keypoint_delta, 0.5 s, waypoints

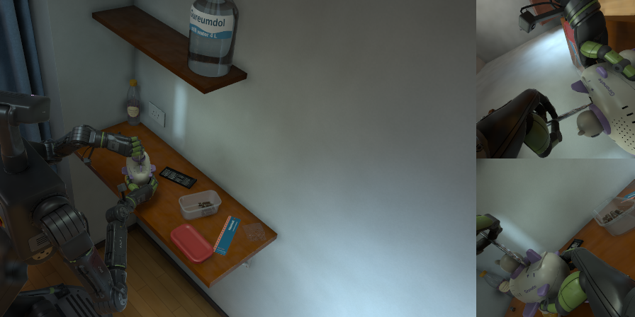R -226 1191 1292, -30 11 95, 96 3 29, 73, tips 16 3 125, 21 92 126, 4 90 125, -12 85 121, -28 104 102. L -222 1044 1314, 69 23 69, -71 3 70, 0, tips 16 -37 106, 19 -53 108, 7 -46 62, -10 -43 55, -22 -42 50. Base. Camera 1271, 9 62 78, 99 -14 0

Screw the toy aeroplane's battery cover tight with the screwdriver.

R499501501515499504488499495t504554487i499464496m501481498r500500500l500501499 L475505541562501419547500409t506472481i508528469m500500499r500500500l500500500 B500499500
